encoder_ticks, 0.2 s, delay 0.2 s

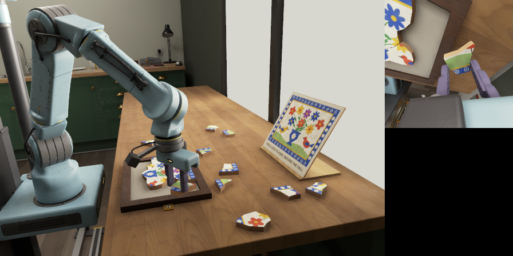R joints 58 26 21 105 -27 59 -82, 415 -320 68, 1 0 -100, 57 -82 0, 37. Torso joints 374. Base. Camera 358 -933 397, 18 94 -30, 98 -20 -5
2706,2343,2287,3245,1739,2721,1111,37,374,0,0,2048

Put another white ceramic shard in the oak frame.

2646,2210,2230,3453,1834,2616,1460,0,374,0,0,2048
